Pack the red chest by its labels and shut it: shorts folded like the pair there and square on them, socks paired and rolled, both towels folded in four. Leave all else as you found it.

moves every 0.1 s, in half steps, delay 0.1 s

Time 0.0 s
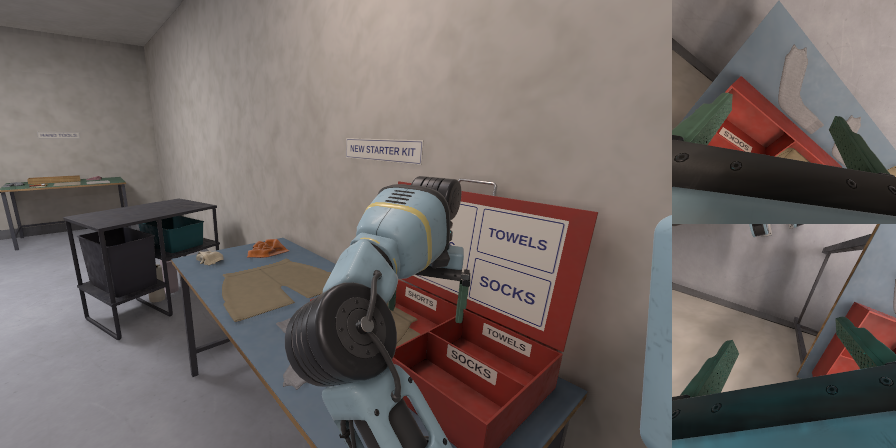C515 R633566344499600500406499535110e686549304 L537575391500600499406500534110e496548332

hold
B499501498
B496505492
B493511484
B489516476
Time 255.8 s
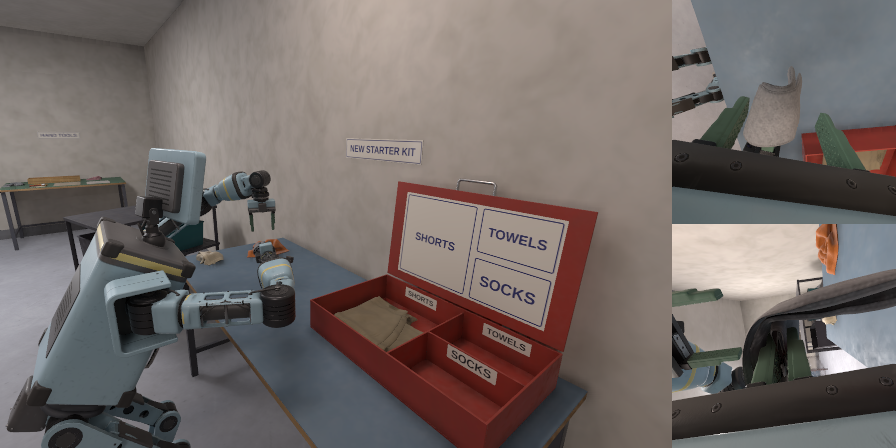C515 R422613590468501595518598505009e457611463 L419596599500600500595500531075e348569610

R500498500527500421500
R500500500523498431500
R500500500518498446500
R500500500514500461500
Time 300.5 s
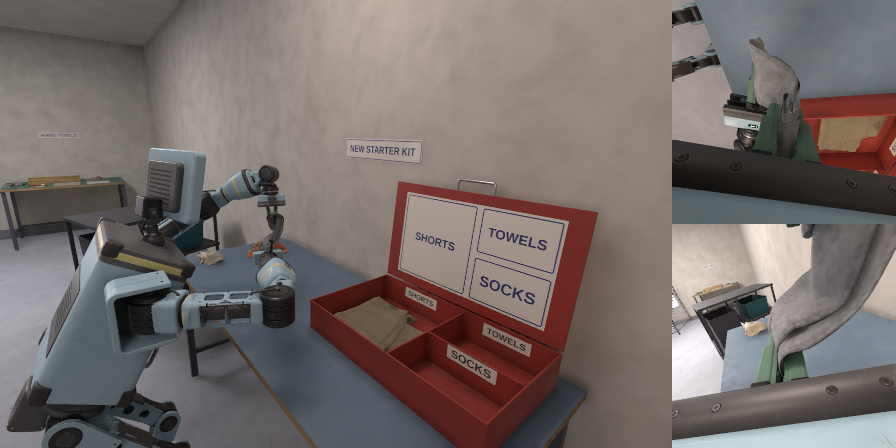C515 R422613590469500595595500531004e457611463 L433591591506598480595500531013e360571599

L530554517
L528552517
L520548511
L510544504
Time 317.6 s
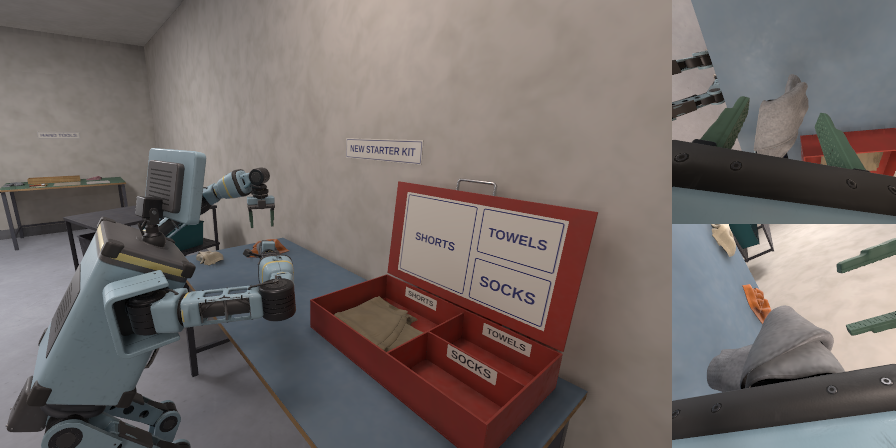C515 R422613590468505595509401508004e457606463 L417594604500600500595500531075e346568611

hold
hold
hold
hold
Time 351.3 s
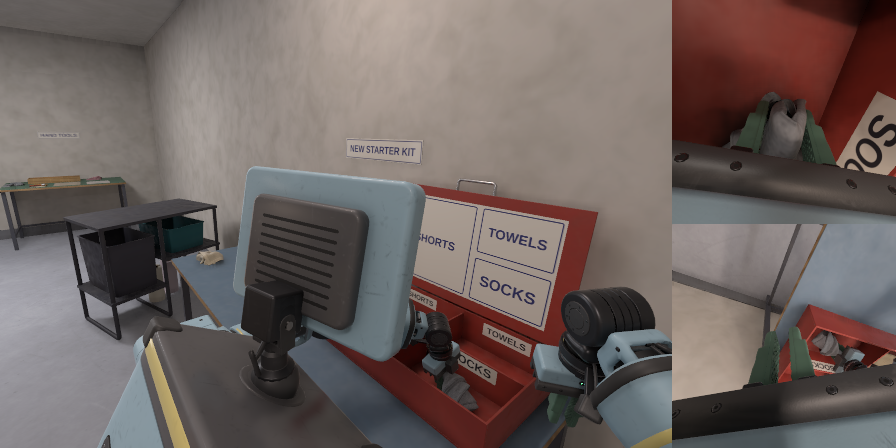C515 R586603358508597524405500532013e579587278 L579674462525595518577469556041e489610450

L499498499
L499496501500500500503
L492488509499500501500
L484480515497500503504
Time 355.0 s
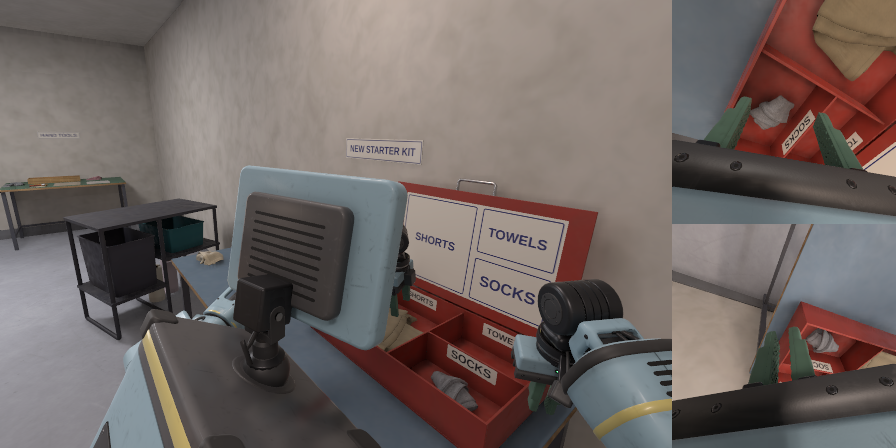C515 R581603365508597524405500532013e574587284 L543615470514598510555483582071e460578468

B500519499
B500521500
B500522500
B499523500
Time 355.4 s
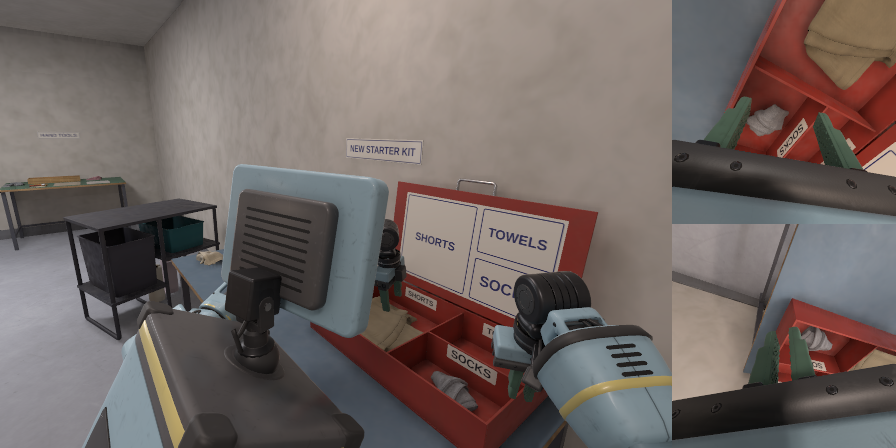C515 R575603372508597524405500532013e569587291 L538615477514598510555483582071e455578475

B499525500
B500527500
B500528499
B499529499
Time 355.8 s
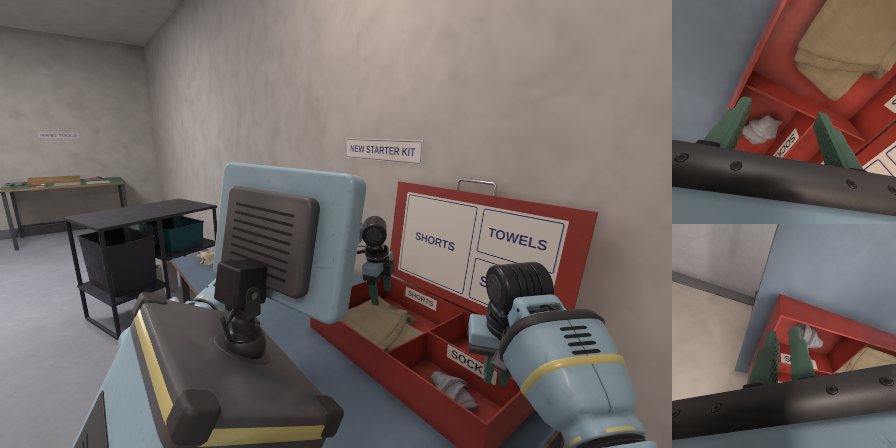C515 R568603380508597524405500532013e562587300 L531615486514598510555483582071e449578483

B499530500
B500532500
B500533500
B499534499
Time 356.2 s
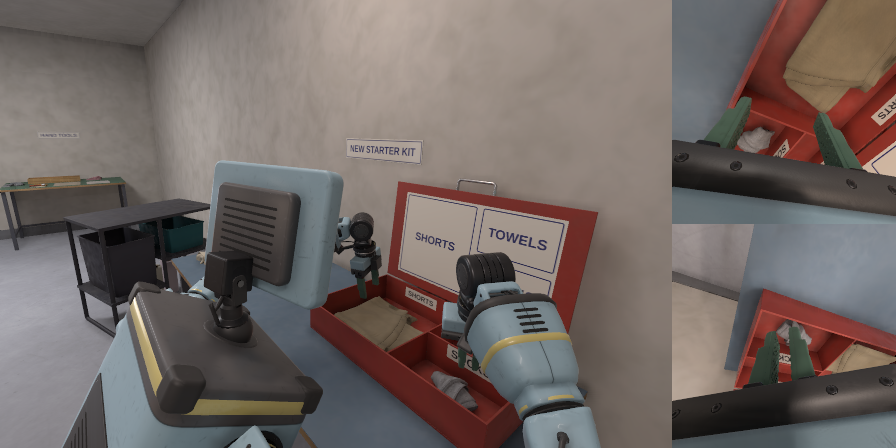C515 R561603390508597524405500532013e554587310 L524615495514598510555483582071e441578494

B499534499
B499535500
B499536500
B500537500
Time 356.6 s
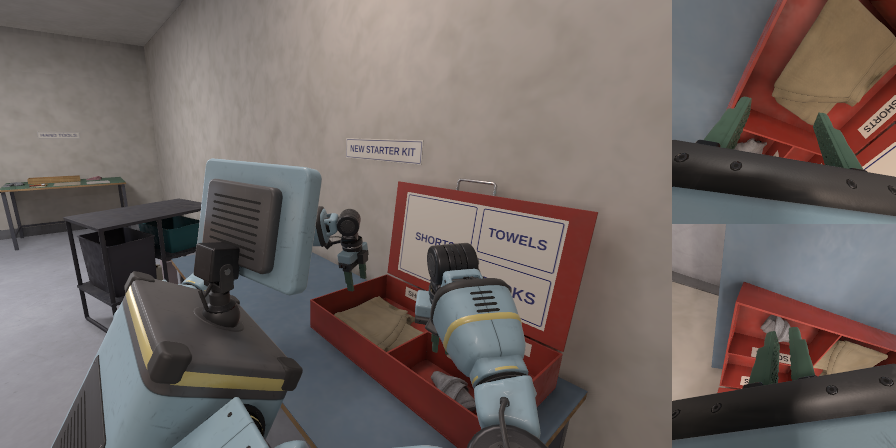C515 R551603403508597524405500532013e545587322 L514615508514598510555483582071e432578506

B500538499
B499538499
B499539500
B499539500
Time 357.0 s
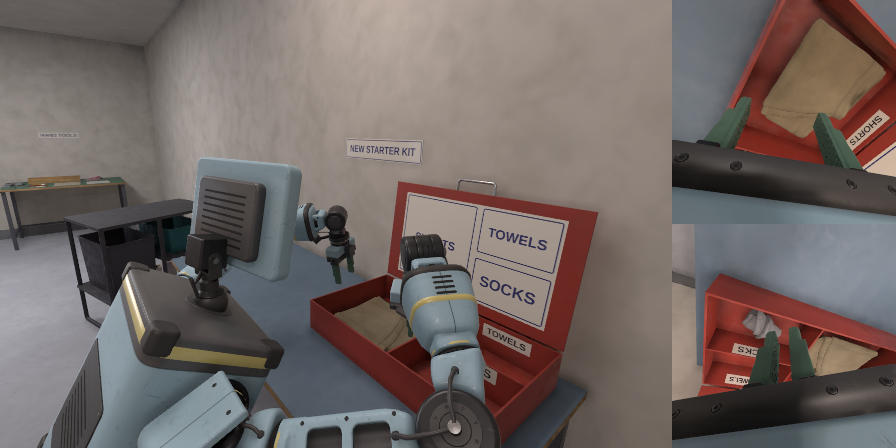C515 R541603417508597524405500532013e535587335 L504615522514598510555483582071e422578520

B500539499
B500540499
B499540500
B499540500
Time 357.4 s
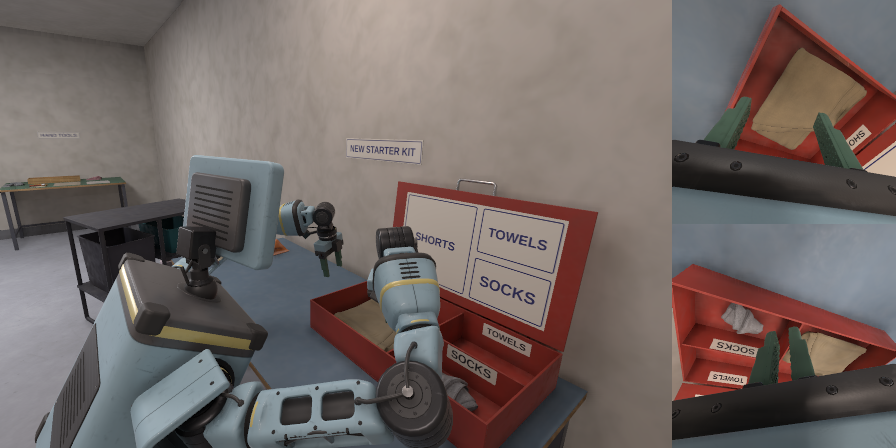C515 R531603431508597524405500533013e524587349 L494615536514598510556483581071e412578534

B499541500
B499540499
B499540499
B500540500
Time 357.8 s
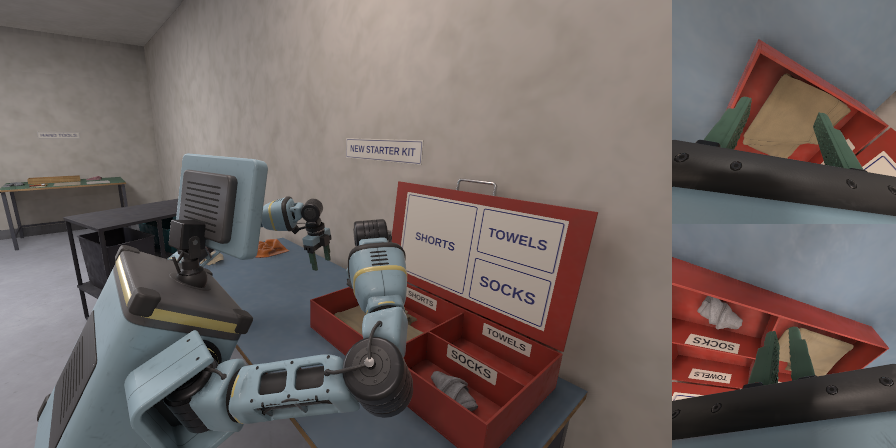C515 R521603443509597524405500533013e513587363 L484615548514598510556483581071e401578548

B500539500
B499539499
B499539499
B499538500
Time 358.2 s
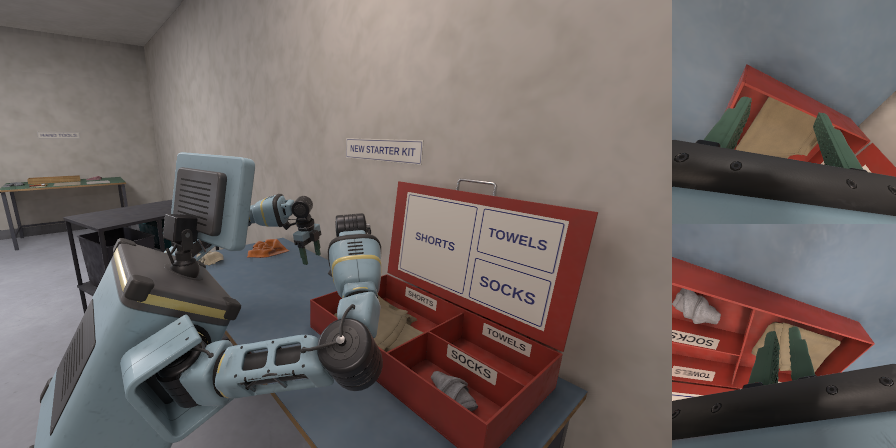C515 R509603459509597524406500533013e503587377 L473615564514598510556483581071e391578562

B499537500
B500536500
B500536499
B499535499
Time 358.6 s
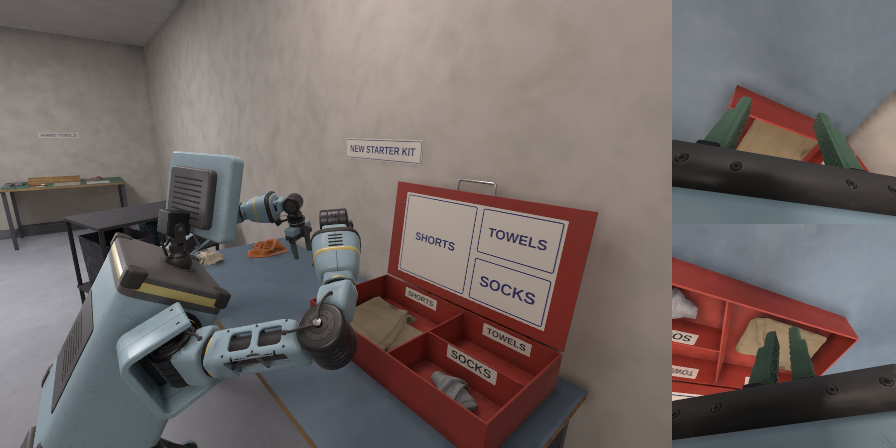C515 R499603472509597524406500533013e493587391 L463615577514598510556483581071e381578575

B499534500
B500533500
B500532500
B499531499
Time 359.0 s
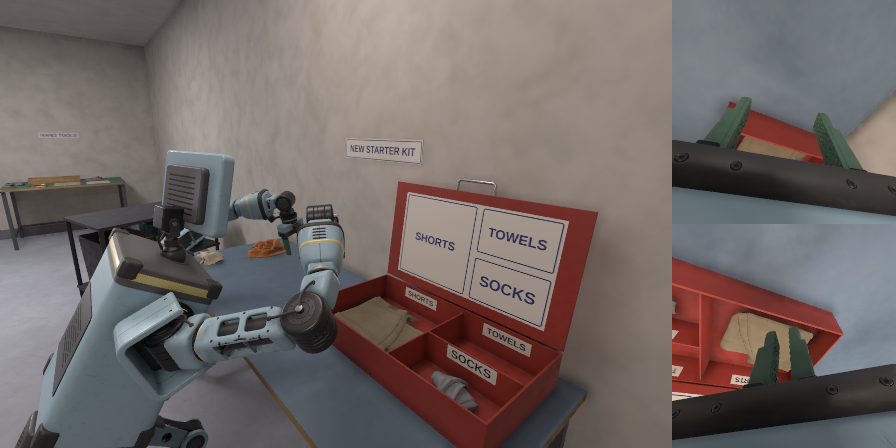C515 R490603484509597524406500533013e483587403 L454615589515598510556483581071e372578588

B499530499
B499529500
B500528500
B500526500
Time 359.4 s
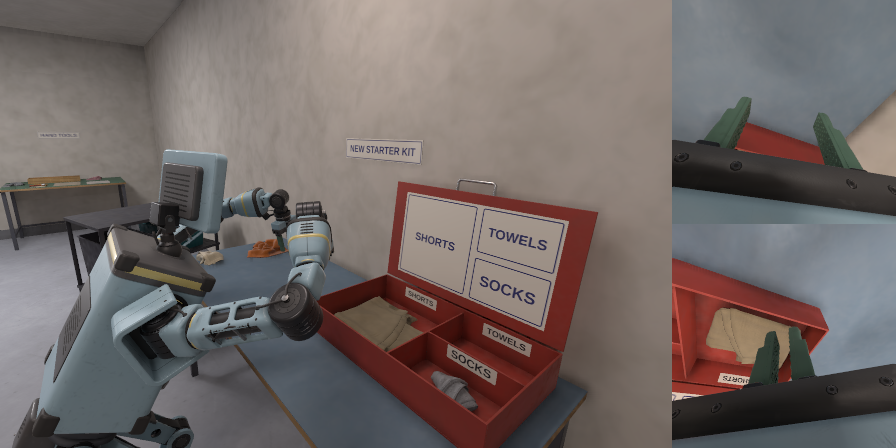C515 R482603494509597524406500533013e475587413 L446615600515598510556483581071e364578598

B500524500
B499522500
B499521499
B500520499
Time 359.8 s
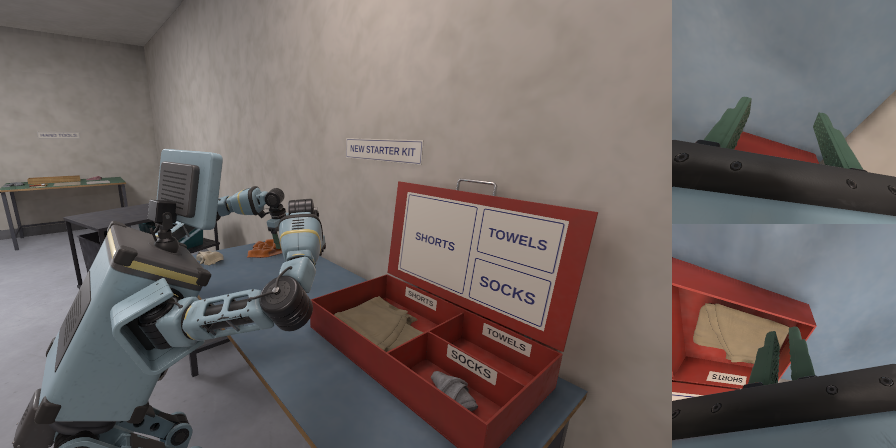C515 R476603502509597524406500533013e469587422 L440615608515598510556483581071e358578607

B500519500
B500517500
B500515500
B500513500
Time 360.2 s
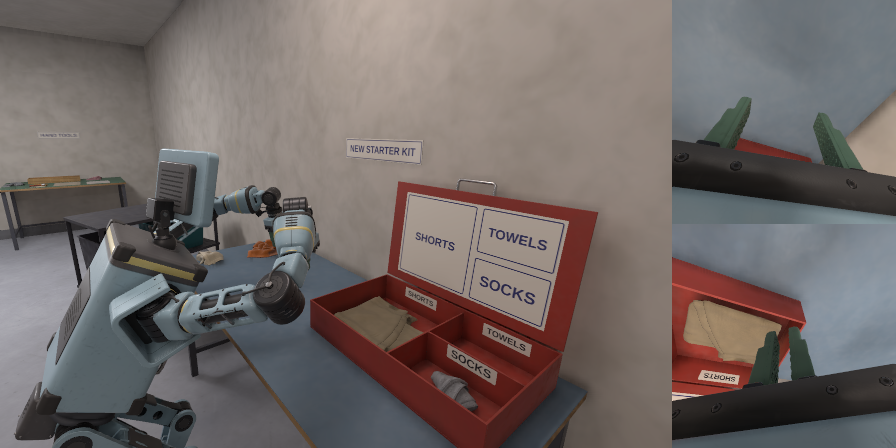C515 R472603509509597524406500533013e464587429 L436615615515598510556483581071e353578614

B499512500
B499510500
B500508500
B500506500
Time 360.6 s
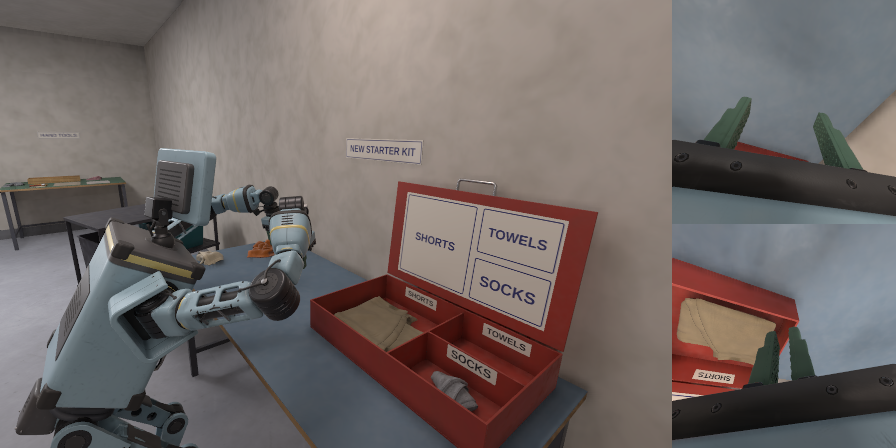C515 R468603513509597524406500533013e461587433 L432615618515598510556483581071e350578618

B500504500
B500503500
hold
B500501500
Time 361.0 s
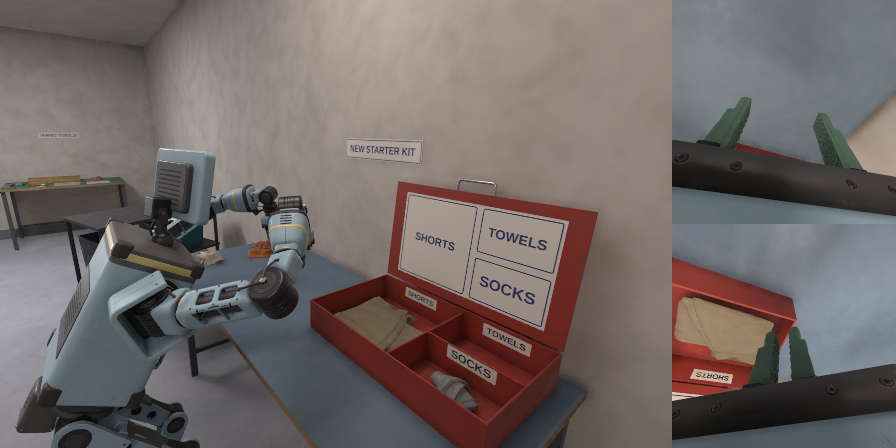C515 R468603514509597524406500533013e459587435 L432615620515598510556483581071e348578620

B500502500
B500505500
B500507500
B500509500
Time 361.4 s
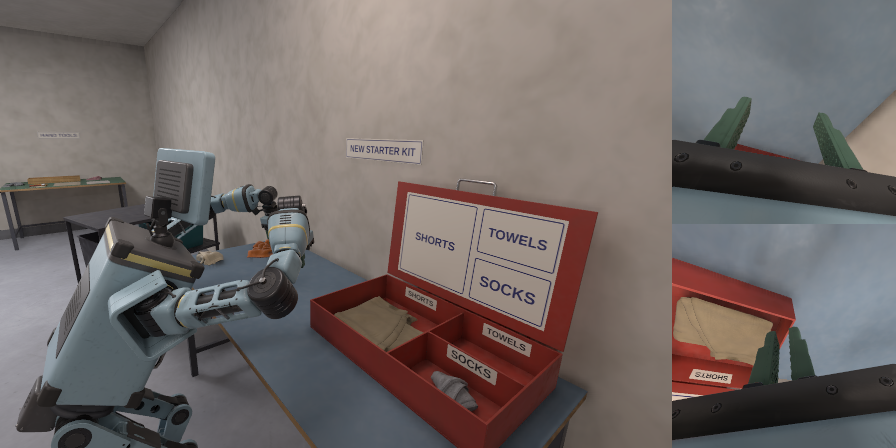C515 R467603515509597524406500533013e459587435 L431615621514598510556483581071e348578621

B500510500
B500512500
B500514500
B500515500
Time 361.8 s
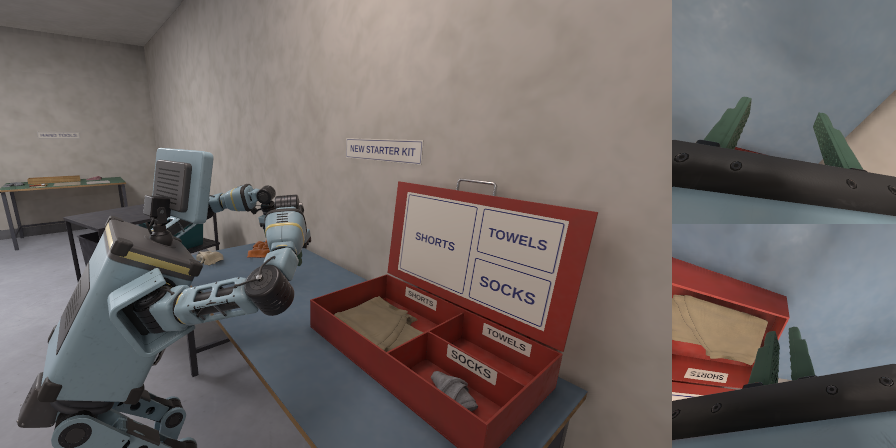C515 R464603519509597524406500533013e456587439 L428615625514598510556483581071e345578624

B500517500
B500519500
B499520500
B499522500
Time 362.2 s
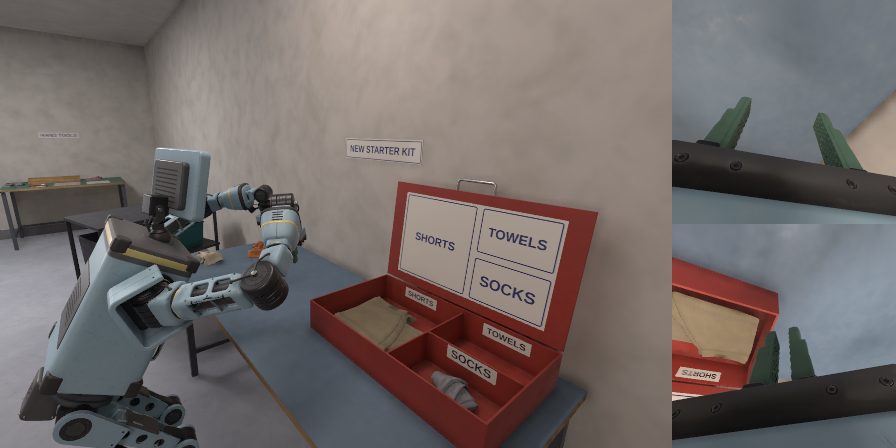C515 R460603526509597524406500533013e452587445 L423615631514598510556483581071e341578630

B500524500
B500525500
B500526500
B500527500
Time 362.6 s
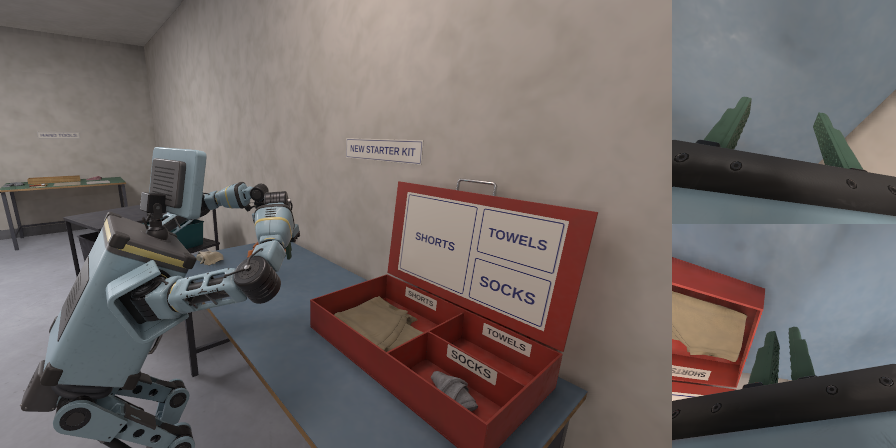C515 R453603534509597524406500533013e446587453 L417615640514598510556483581071e335578639

B499529500
B499530500
B500532500
B500533500
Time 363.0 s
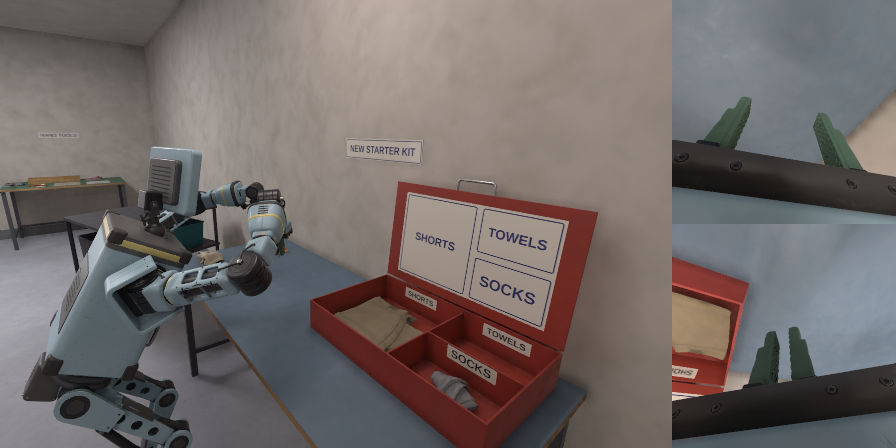C515 R445603545509597524406500533013e438587464 L409615650515598510556483581071e327578649

B500534499
B499534500
B499535500
B500536500
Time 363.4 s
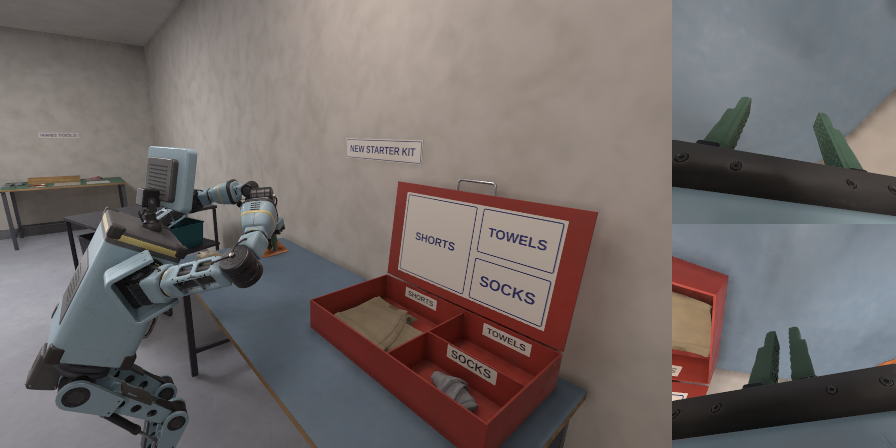C515 R437603557509597524406500533013e429587476 L401615662514598510556483581071e319578661

B500537500
B499538500
B499539500
B500539500
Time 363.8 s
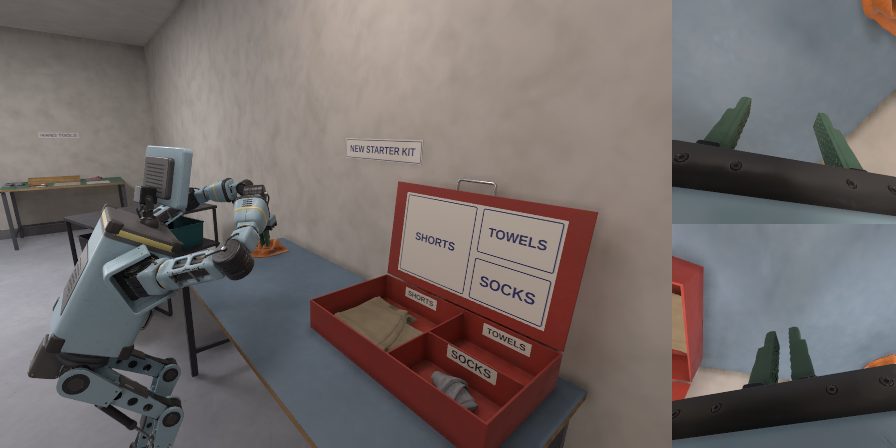C515 R428603569509597524406500533013e420587489 L392615674514598510556483581071e309578674

B500539500
B499539500
B499540500
B500540500
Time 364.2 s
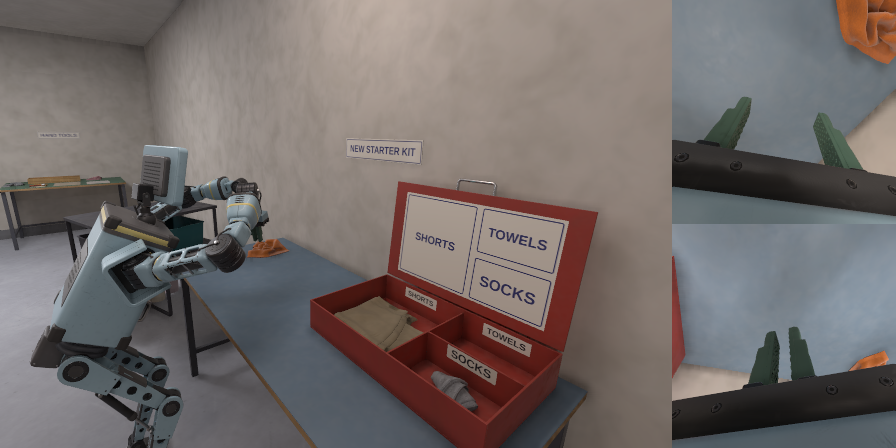C515 R418603583509597524406500533013e409587503 L382615688514598510556483581071e299578688

B500540500
B499540500
B499540500
B500540500
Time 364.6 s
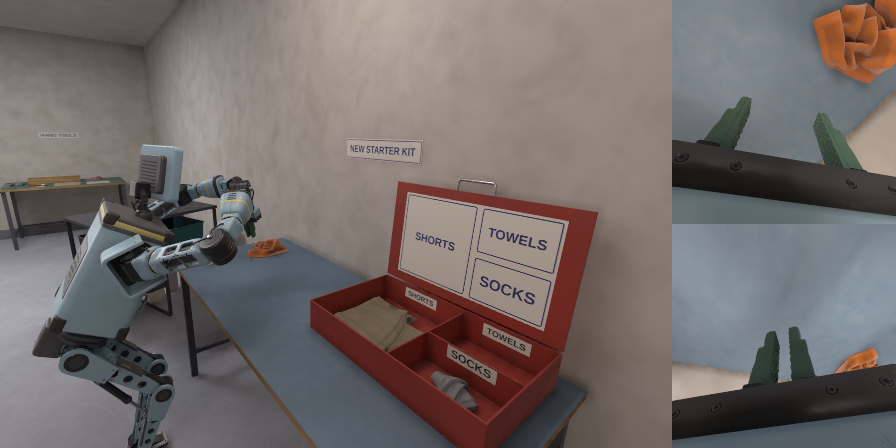C515 R408603597509597524406500533013e399587517 L372615703514598510556483581071e288578703

B500540500
B500540500
B499539499
B499538499
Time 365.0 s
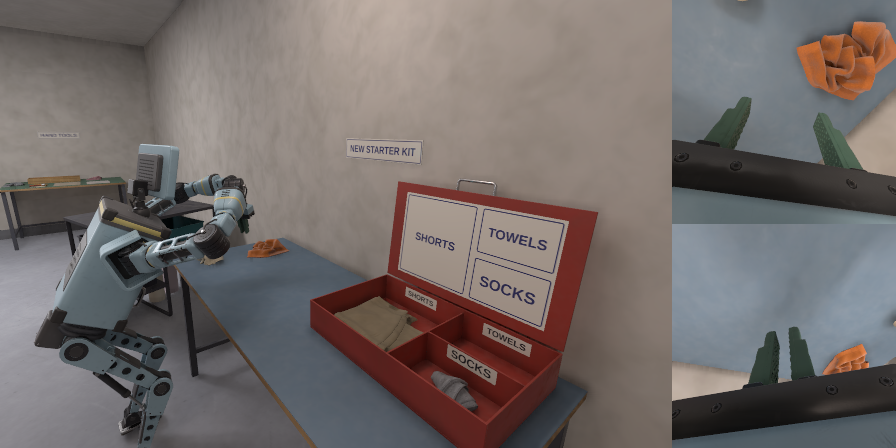C515 R396603613509597524406500533013e389587532 L360615719515598510556483581071e278578717

B499538500
B500537500
B500536500
B500536500
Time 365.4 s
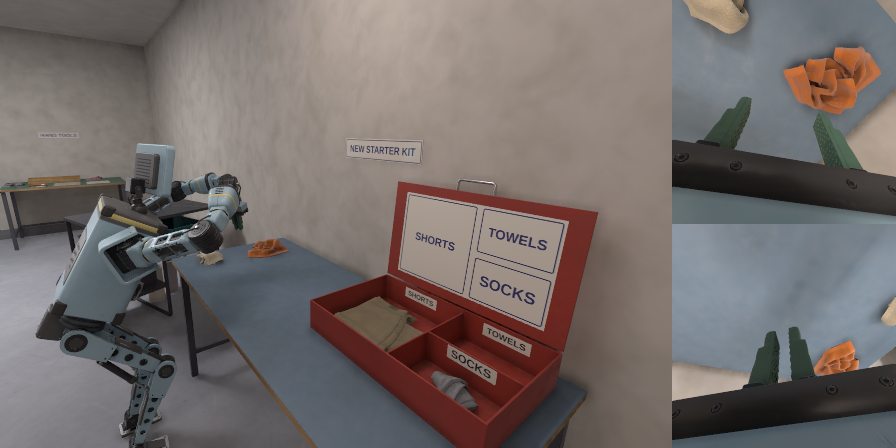C515 R386603626509597524406500533013e379587545 L350615732515598510556483581071e268578731

B499535500
B499534500
B500533500
B500531500
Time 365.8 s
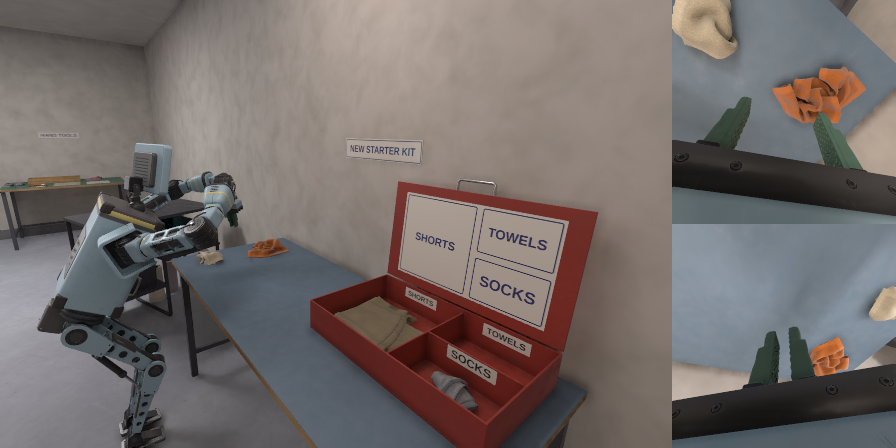C515 R377603639509597524406500533013e369587558 L341615745515598510556483581071e259578743

B500530500
B499529500
B499528500
B500527500
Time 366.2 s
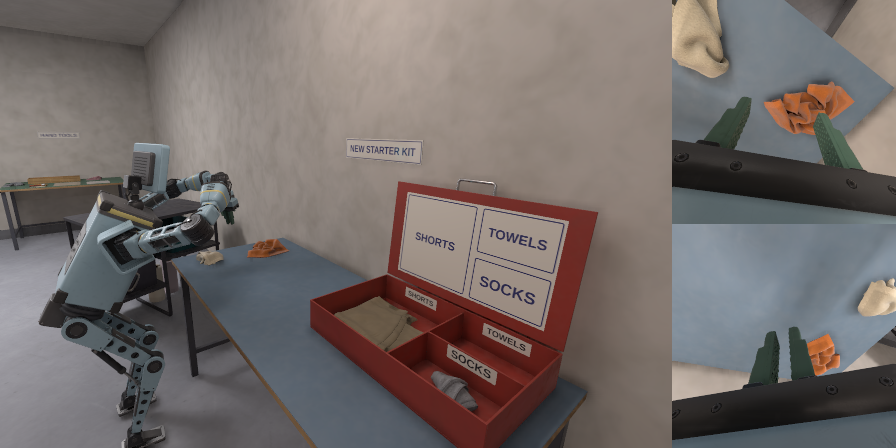C515 R369603650509597524406500533013e361587569 L333615755515598510556483581071e251578754

B500525500
B500523500
B500522500
B499521500
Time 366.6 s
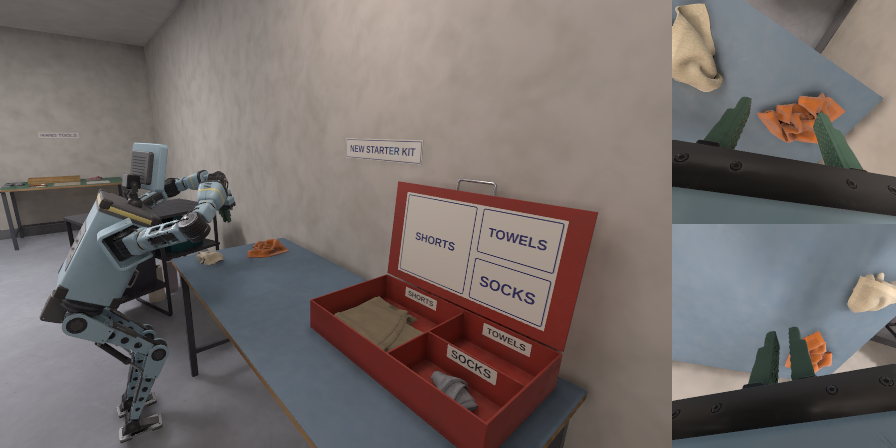C515 R363603659509597524406500533013e355587578 L327615764515598510556483581071e244578764

B499519500
B500517500
B500515500
B500514500
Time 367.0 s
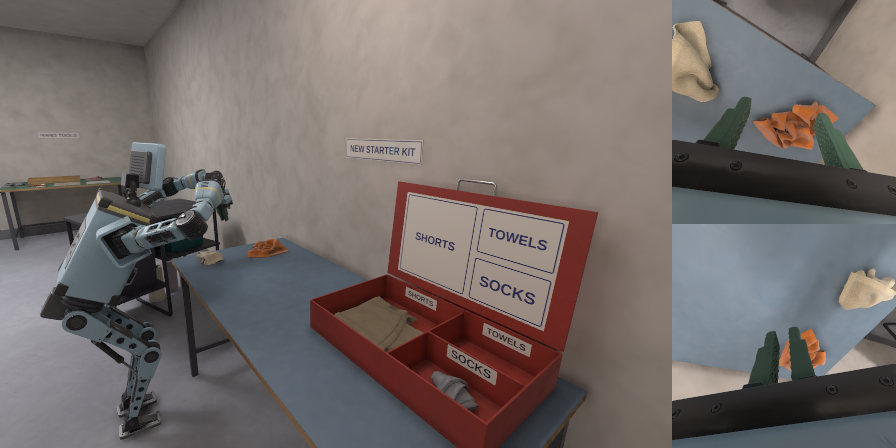C515 R358603665509597524406500533013e350587585 L322615770515598510556483581071e239578770

B500512500
B500511500
B500509500
B500507500
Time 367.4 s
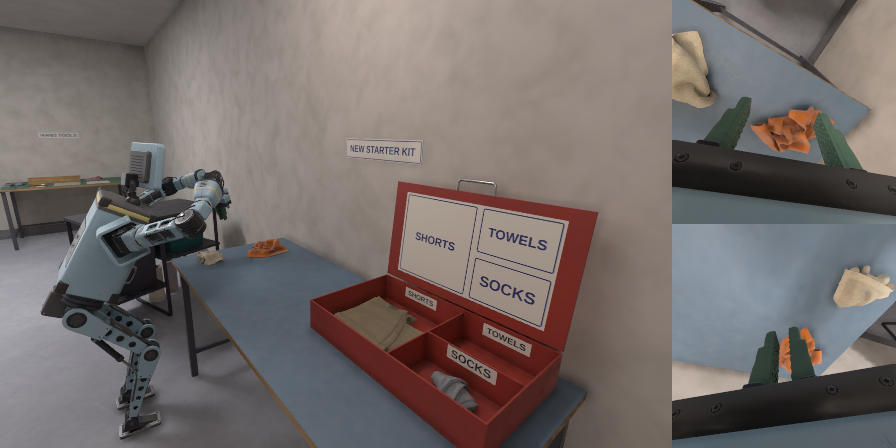C515 R355603669509597524406500533013e347587589 L319615775515598510556483581071e236578775

B500504500
B500503500
hold
hold
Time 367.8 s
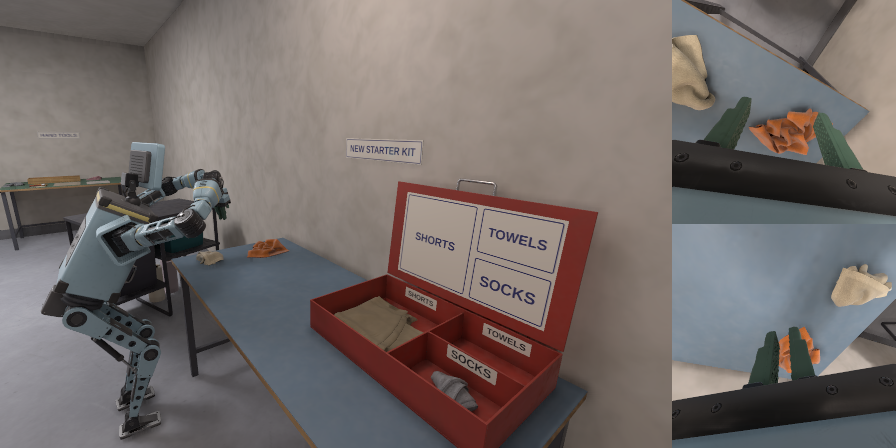C515 R354603671509597524406500533013e345587591 L318615777515598510556483581071e235578777

hold
hold
R482516508497488497505 L484510482500504500497
R464532518493476496511 L466522466501508501500
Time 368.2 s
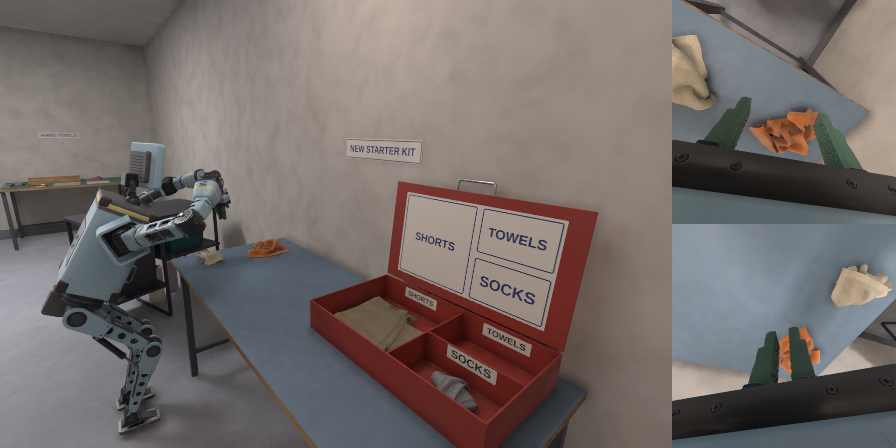C515 R354603671509597524406500533013e345587591 L318615777515598510556483581071e235578777

R457538523493474496500 L459526462500510503500
R458538521493474496505 L460526461500510503500
R460538520494472495500 L462526459500510503500e474502514
R460538520494472495505 L462524459500510503500e475502512
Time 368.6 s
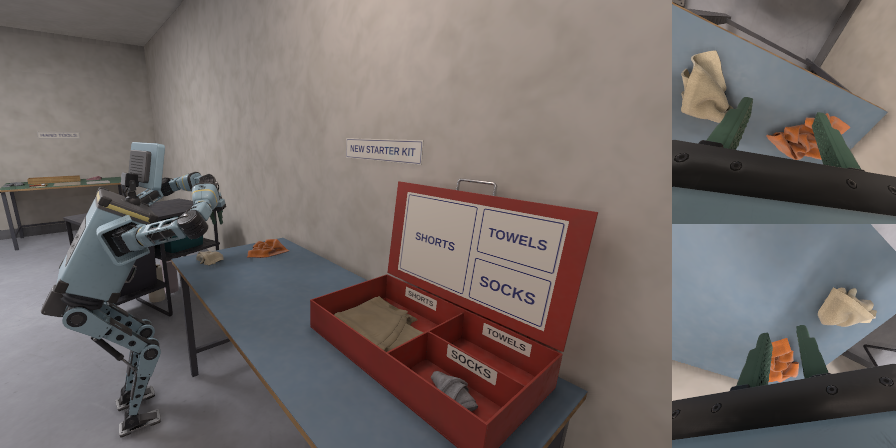C515 R345610675508598521401505515029e346589595 L310620769514599510562483577068e228579781

R457538520493474496500 L463524460500510503497e478504512
R456538522491474495505 L463526460500510503500e479504511
R460538520491474495500 L462526462500510503500
R460538520493472496505 L460526461500510503500
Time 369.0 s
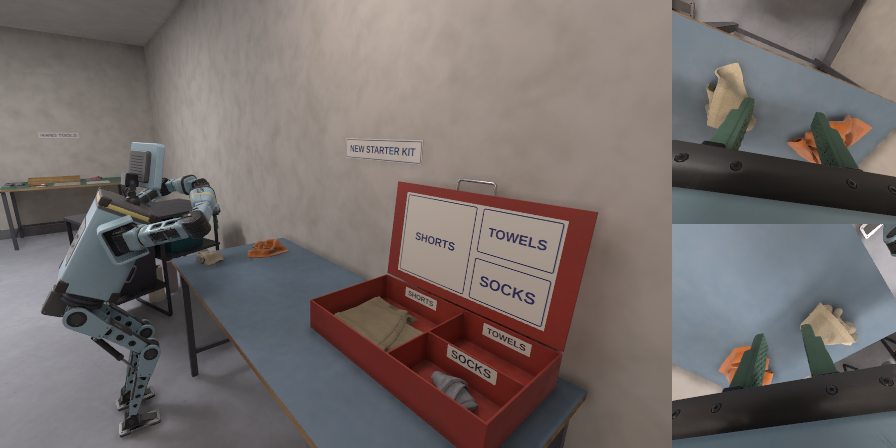C515 R335620680508598516401510491039e348591601 L301627758513599509569484571065e223580784

R460538520493472496500 L462524459499510501500
R458538519493474496506e501502534 L463524460499508501497
R458536521493474496500 L462524462500508503500
R458536521494474495505 L460526461500510503500e492500503
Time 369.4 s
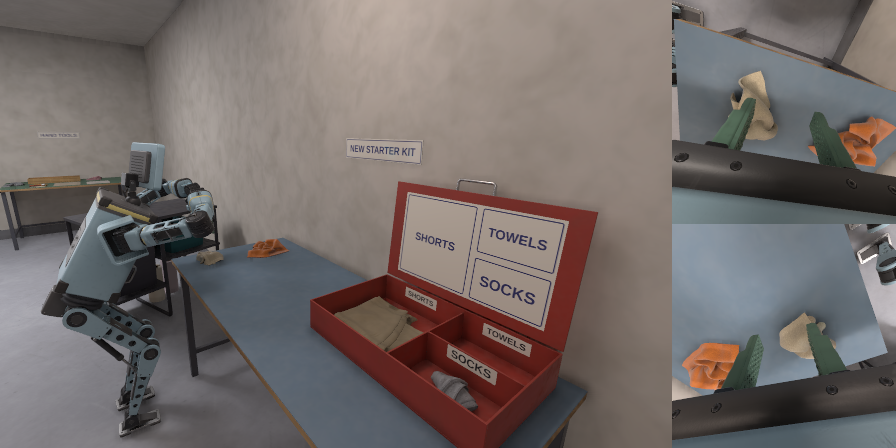C515 R325628685509599513405512470050e348592608 L292632750513599509574485566062e220582786

R460538520494474495500 L462526459500510503500e493496502
R458540519493472496505 L463524460500510503500
R458538521493472496500 L463526460500510503500
R463534520493476496500 L465524465501508501497
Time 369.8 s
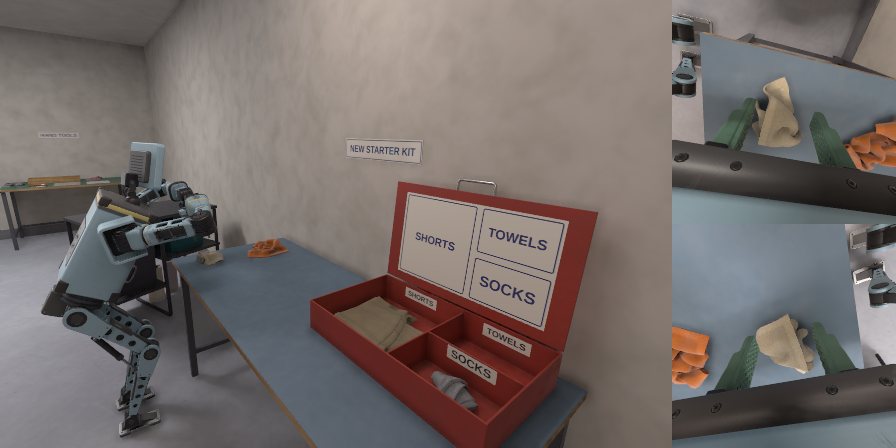C515 R317635689510599510413514453060e348594618 L285637742512599508578486561062e219582786

R476522511496486496500 L476514478500506500500
R492506503
hold
hold
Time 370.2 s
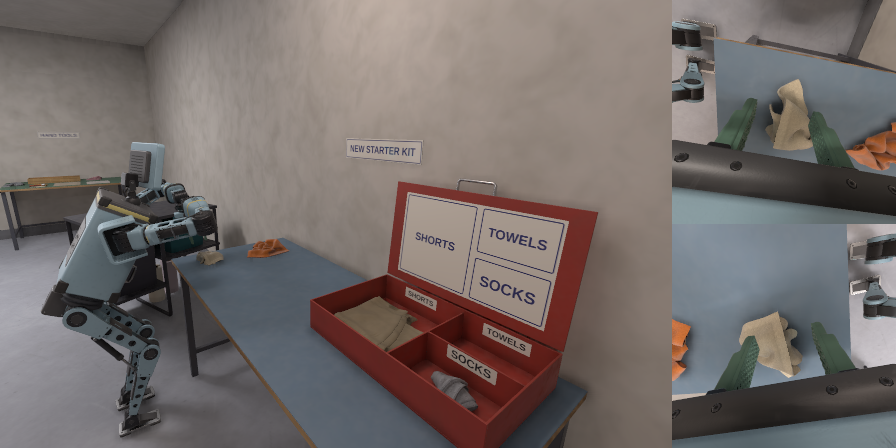C515 R312640692512599508419514443060e347595624 L280640737512599508581486557059e218582786

hold
hold
R503512506499500501497 L506512500500512503500
R506524511499500504496 L511524502500526506497
R506528514497498506500 L514528505499530507500
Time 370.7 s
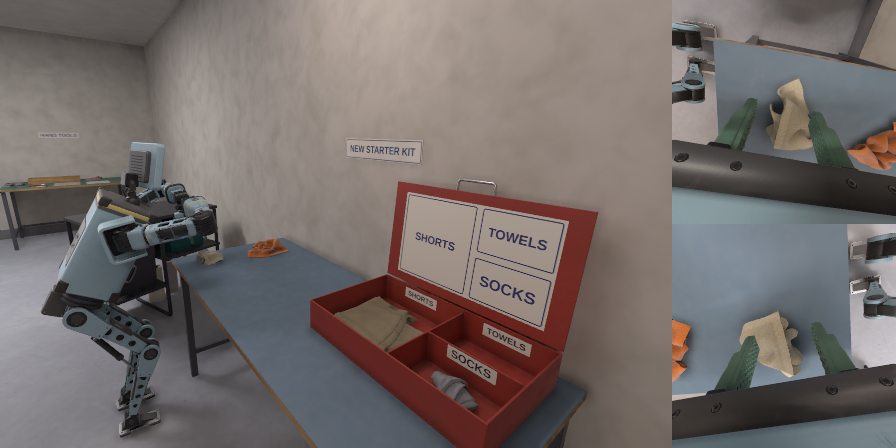C515 R312641692511599508419514443057e348596625 L280641737511599508583486554059e219583787

R505528513496498504500 L514528505499530504500
R505528513496500504500 L513528504499530504500
R505528513497500503496 L512528505499532504495e511516500
R506526514499500504500 L514526505499532504500e508510500
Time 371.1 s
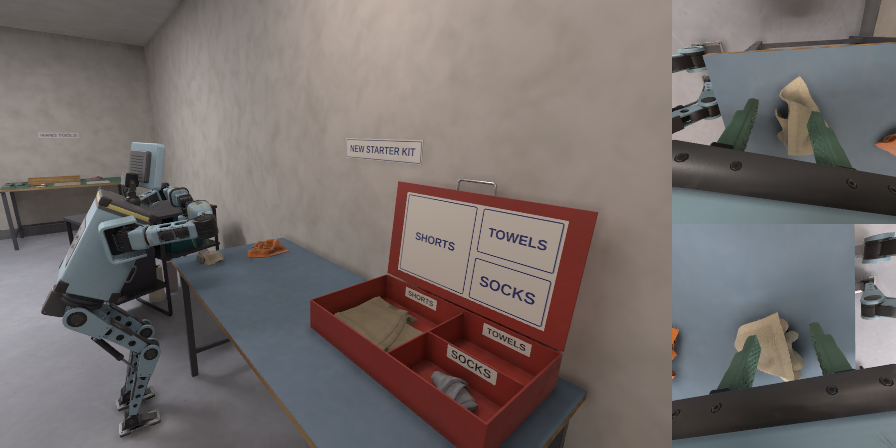C515 R313647695507600505419509442056e348600627 L283647738508600504594491534056e222588787

R506526514497500506500 L513526504499530504500
R506528514 L513526504500530506500
R503526514497500503495 L514526505499530504496
R505526513496500504500 L513528504499530504500
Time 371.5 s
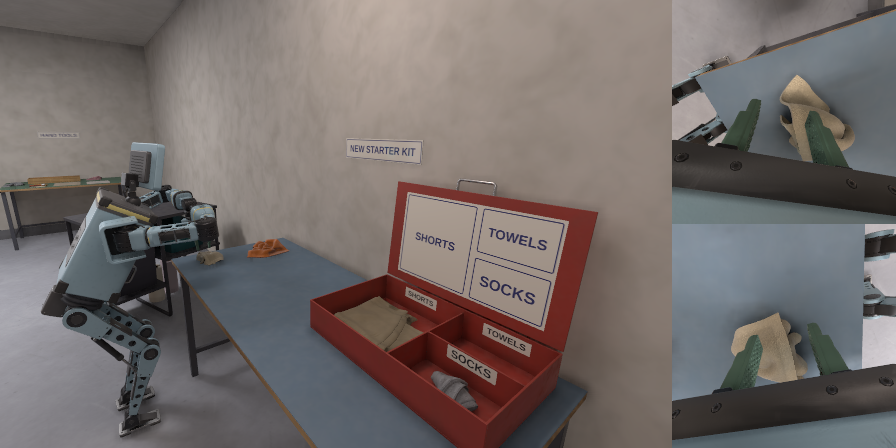C515 R315653698504600503419505442052e348604629 L286653739505600502599495510051e225591787

R506526514499500504500e498508509 L513528504499530504500
R506528514499500504500 L513528504500530506500
R505528513497500503500 L513526504500526503500
R502530507 L507530504500516503500
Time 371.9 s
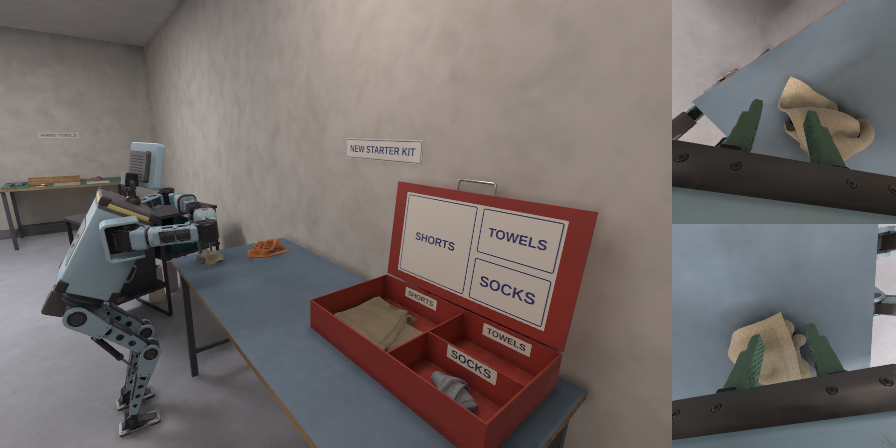C515 R316659701501600501419501442047e347607631 L289659740501600500599499487047e228595787

R501530501500500500497 L501532501500506500497
R501532499500500500497 L500532500
R500532500 L500530500
R500532500 L500532500
